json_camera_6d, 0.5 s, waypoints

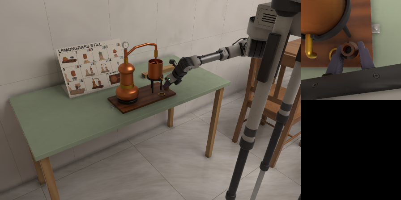R 100 -89 1524, -43 47 77, 71 -35 61, 29. Base. Camera 1493, 1 -86 -52
{"arm": {"position": [0.100, -0.089, 1.524], "rotation": [-0.560, -0.809, 0.181, 0.708, -0.353, 0.612], "gripper": 0.029}, "base": [0.000, 0.000, 0.000]}

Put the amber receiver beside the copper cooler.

{"arm": {"position": [0.070, -0.065, 1.503], "rotation": [-0.565, -0.805, 0.182, 0.705, -0.356, 0.614], "gripper": 0.000}, "base": [0.000, 0.000, 0.000]}
